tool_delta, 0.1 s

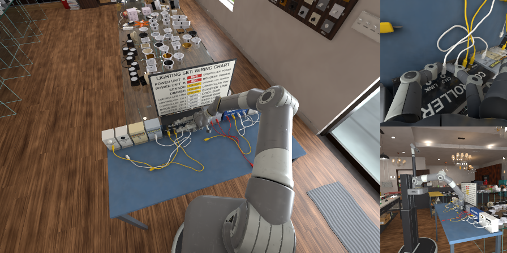R 2 920 640, -59 81 -5, -77 -57 -29, 5, tips 0 -14 175, 30 126 156, 0 15 178, -30 122 159. Base. Head 5 54. Camera 970, 0 81 59, 100 0 0

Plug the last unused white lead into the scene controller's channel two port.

R497499500500500500495t500521489i500500500m500465481r500502498
